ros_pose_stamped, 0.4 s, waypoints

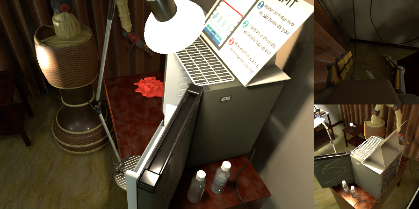R 609 177 684, 63 20 -75, 30 -95 0, 101. Base. Camera 277 -1572 1780, 17 70 -69, 98 -19 5
pose: {position: {x: 0.6086, y: 0.1771, z: 0.6839}, orientation: {x: -0.924, y: -0.142, z: -0.350, w: 0.053}}
gripper: {position: 0.1006}
base: {forward: 0.0000, left: 0.0000, turn_left: 0.000}

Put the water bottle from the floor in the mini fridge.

pose: {position: {x: 0.6087, y: 0.1771, z: 0.5864}, orientation: {x: -0.924, y: -0.141, z: -0.350, w: 0.053}}
base: {forward: 0.0001, left: 0.0001, turn_left: 0.000}
